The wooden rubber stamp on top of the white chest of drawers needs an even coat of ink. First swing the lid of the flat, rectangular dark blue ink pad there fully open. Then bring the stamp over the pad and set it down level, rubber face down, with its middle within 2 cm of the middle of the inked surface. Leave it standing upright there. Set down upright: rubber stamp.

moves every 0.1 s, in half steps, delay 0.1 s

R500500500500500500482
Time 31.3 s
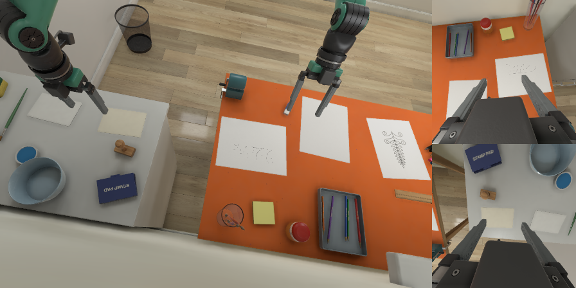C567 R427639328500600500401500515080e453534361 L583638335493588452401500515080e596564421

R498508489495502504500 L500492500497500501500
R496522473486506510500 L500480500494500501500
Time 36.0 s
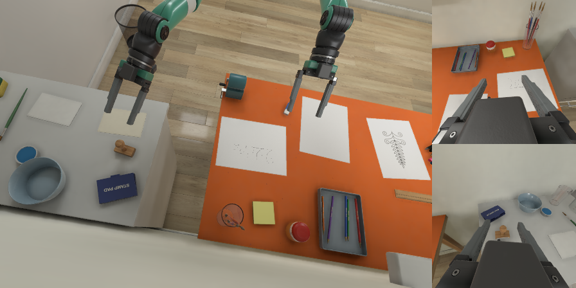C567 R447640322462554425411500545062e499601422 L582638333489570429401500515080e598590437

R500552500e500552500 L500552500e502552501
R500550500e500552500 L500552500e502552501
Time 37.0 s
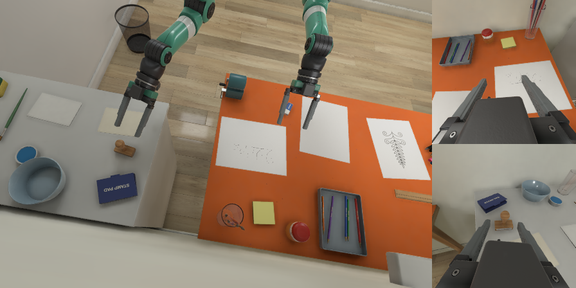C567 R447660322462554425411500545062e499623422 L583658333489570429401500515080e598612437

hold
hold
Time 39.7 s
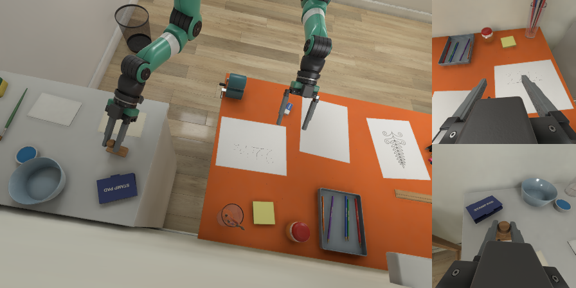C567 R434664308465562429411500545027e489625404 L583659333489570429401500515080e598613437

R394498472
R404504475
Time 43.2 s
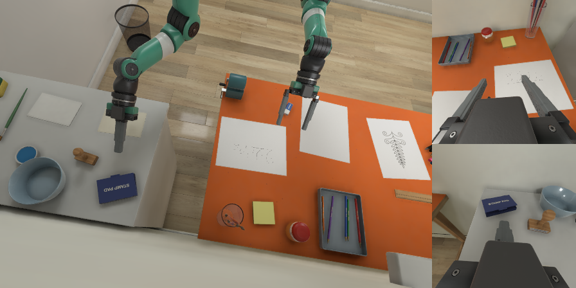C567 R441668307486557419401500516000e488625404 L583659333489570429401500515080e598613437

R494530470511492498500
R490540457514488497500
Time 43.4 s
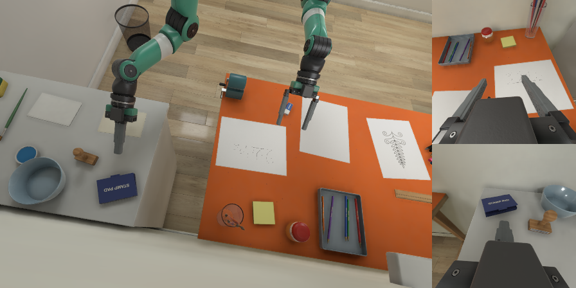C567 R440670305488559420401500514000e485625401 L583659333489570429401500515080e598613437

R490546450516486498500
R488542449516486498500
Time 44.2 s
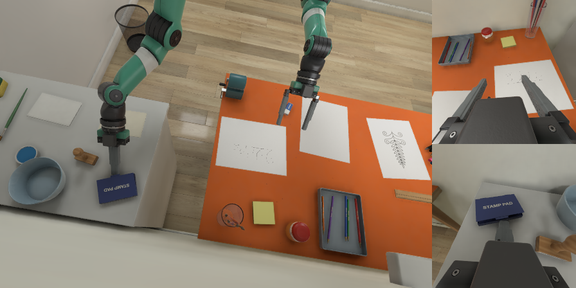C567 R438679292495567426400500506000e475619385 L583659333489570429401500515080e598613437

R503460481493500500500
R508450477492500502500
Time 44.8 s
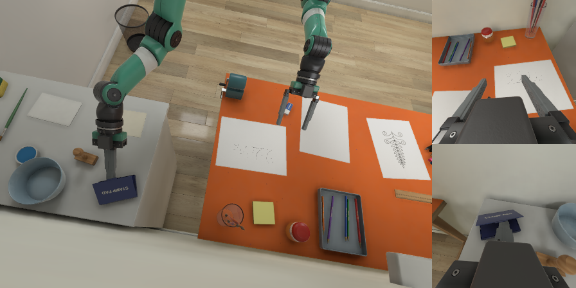C567 R439668285495562422400500506000e475618383 L583659333489570429401500515080e598613437

R516474443494500501500
R515484440496500499500
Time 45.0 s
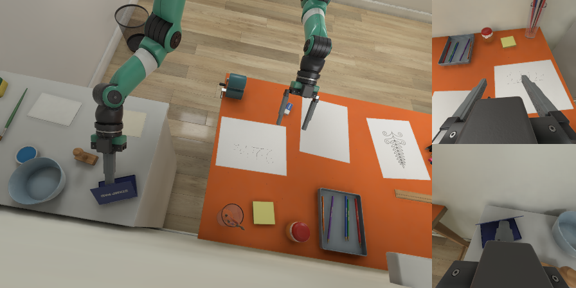C567 R440665280495560420400500506000e475617381 L583659333489570429401500515080e598613437

R515496440
R514506445
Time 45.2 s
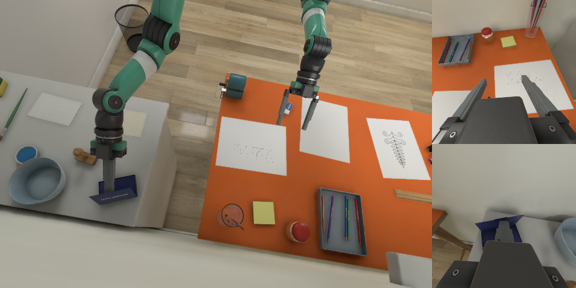C567 R442663275495559419400500506000e474616378 L583659333489570429401500515080e598613437

R512510456
R508512469
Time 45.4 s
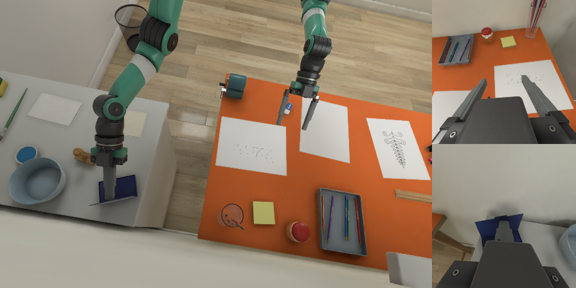C567 R443664270495559419400500506000e473613374 L583659333489570429401500515080e598613437

R504508483
hold
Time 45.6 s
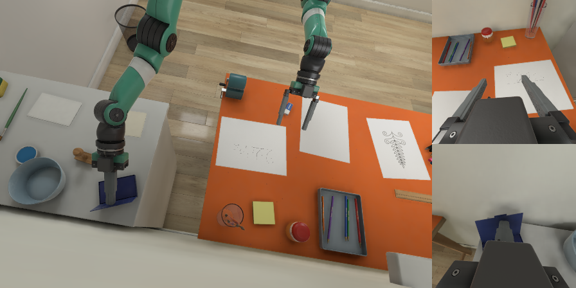C567 R443665267495559419400500506000e472610369 L583659333489570429401500515080e598613437

hold
hold
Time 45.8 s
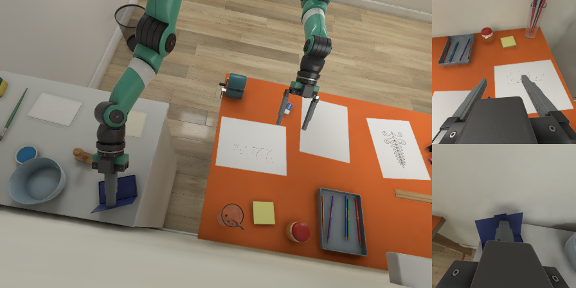C567 R444665267495559419400500506000e472610369 L583659333489570429401500515080e598613437

R501502496
R503504492
hold
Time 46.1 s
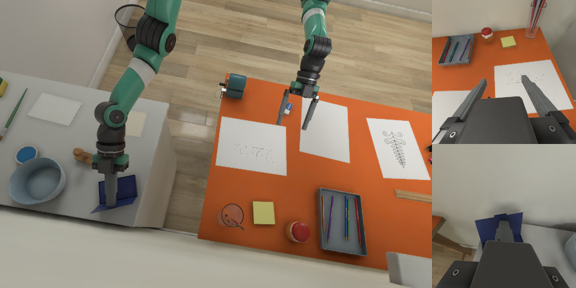C567 R444665267495559419400500506000e472610369 L583659333489570429401500515080e598613437

R503502495
hold
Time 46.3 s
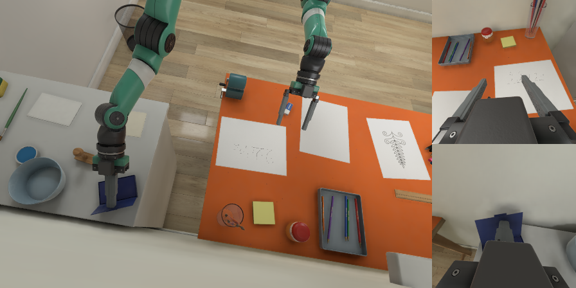C567 R444666266495559419400500506000e472609368 L582659333489570429401500515080e598613437

hold
hold
hold
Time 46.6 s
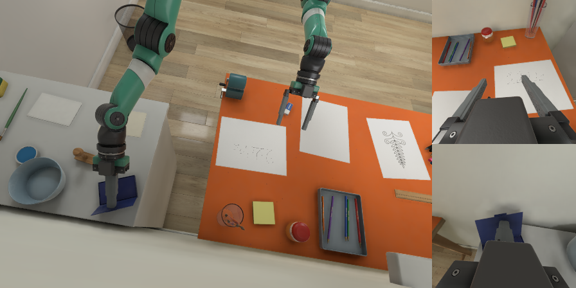C567 R444666266495559419400500506000e472609368 L582659333489570429401500515080e598613437

R496492509500504500500
R491482521500510500540
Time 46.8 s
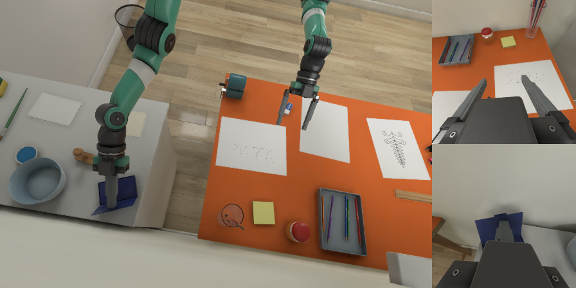C567 R444666266495559419400500506000e472609368 L582659333489570429401500515080e598613437

R484464542499520502540
R476448563499530502540
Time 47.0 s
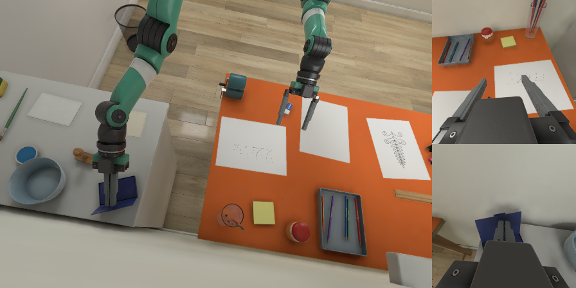C567 R443663269491559420401500511016e474612372 L582659333489570429401500515080e598613437

R465444587496538502540
R454452604496544502532
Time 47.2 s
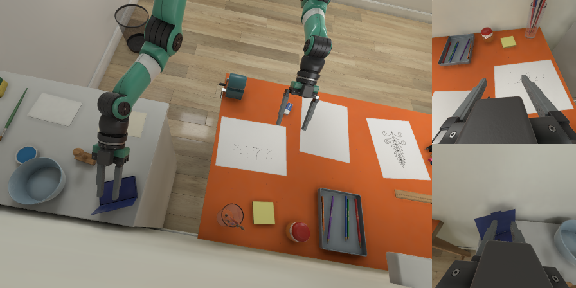C567 R441659273485558420402500518038e476615375 L583659333489570429401500515080e598613437

R443472616496548502500
R439490623496548502500
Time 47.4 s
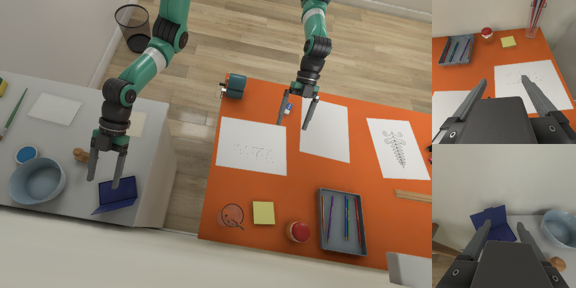C567 R437655282475557422405499530063e479619383 L583659333489570429401500515080e598613437

R435500625496548502500
R435508625497548501500
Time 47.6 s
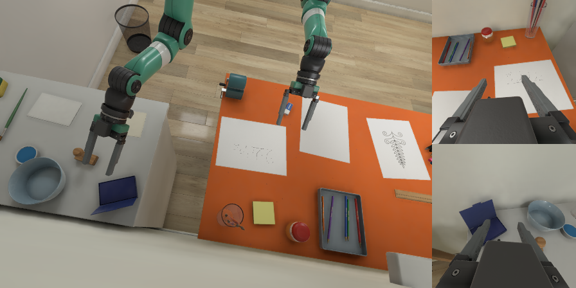C567 R431655295461556427411499547063e484623394 L583659333489570429401500515080e598613437

R440512614497546501500
R448520595497542501500
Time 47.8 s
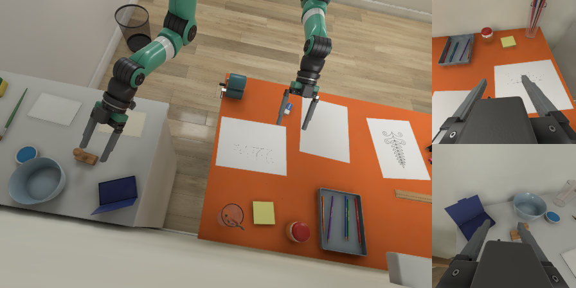C567 R427655303454556431417500555063e485624397 L582659333489570429401500515080e598613437

R463528560496532502500
R478532526499522502500
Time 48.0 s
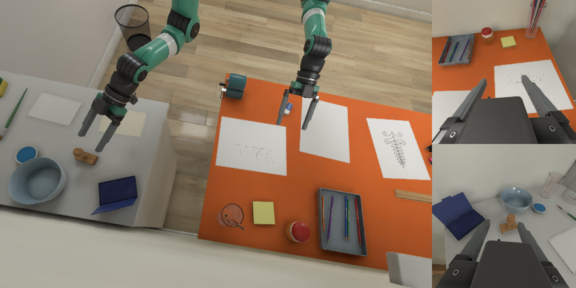C567 R423657311446555437424500565063e488625401 L583659333489570429401500515080e598613437

R490524505499512502500
hold
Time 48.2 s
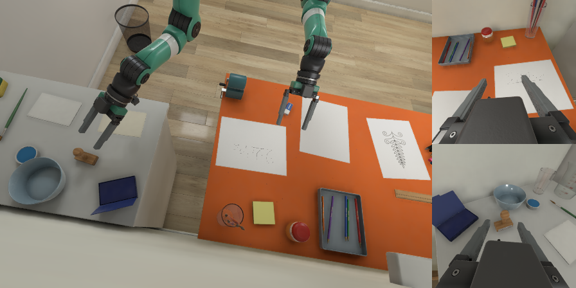C567 R421660313442555440428500569063e488625403 L583659333489570429401500515080e598613437

R498504499
hold
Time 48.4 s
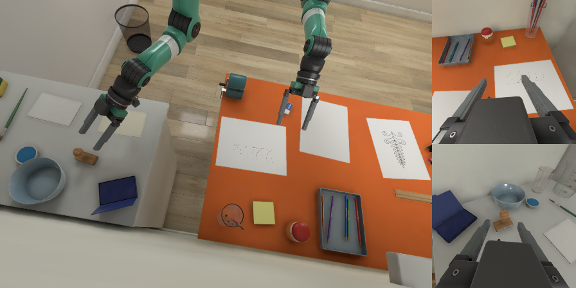C567 R420660313441554440429500570063e488625402 L582659333489570429401500515080e598613437

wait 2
R494504494501500498500
R485508486504500498500
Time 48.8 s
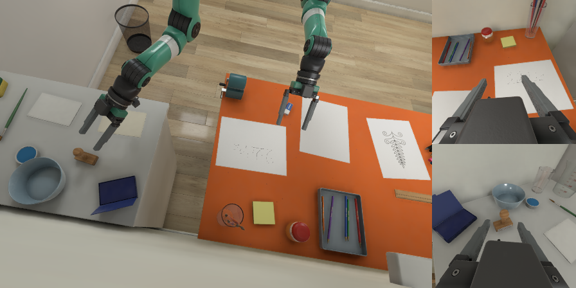C567 R420661313441554440429500570063e488625402 L583659333489570429401500515080e598613437

R473514473506500494500
R461520460508500491500
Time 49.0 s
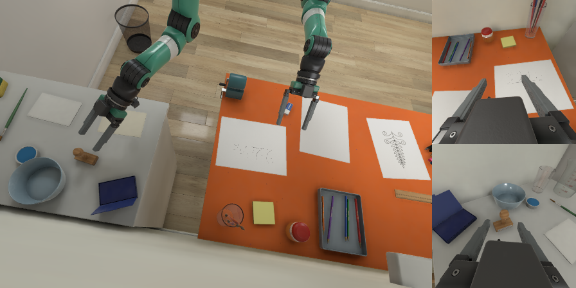C567 R420661312441555441429500570063e487625401 L583659333489570429401500515080e598613437

R458524458508500491500
R460524462508500491482
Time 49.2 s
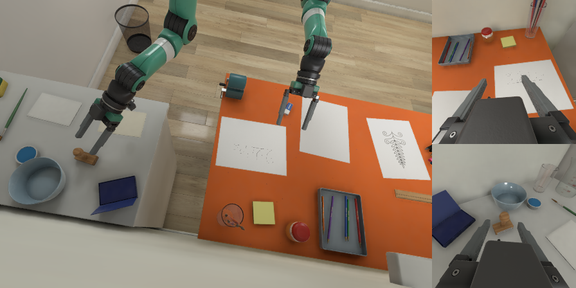C567 R416663308443558442429500570063e483623394 L583659333489570429401500515080e598613437

R471522471
R480518480
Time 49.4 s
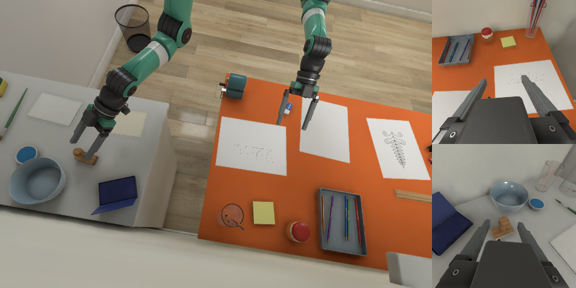C567 R412665305444561444429500570063e480621389 L582659333489570429401500515080e598613437

R489512488
hold
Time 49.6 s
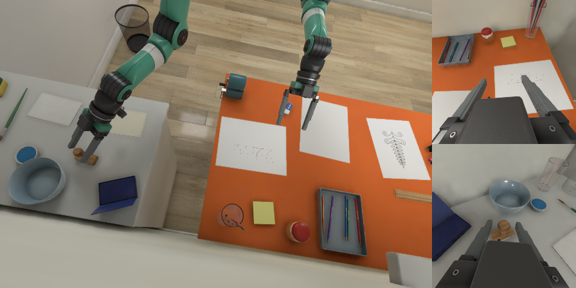C567 R411667303445562444429500570045e478621388 L582659333489570429401500515080e598613437

hold
R500500500500500500460
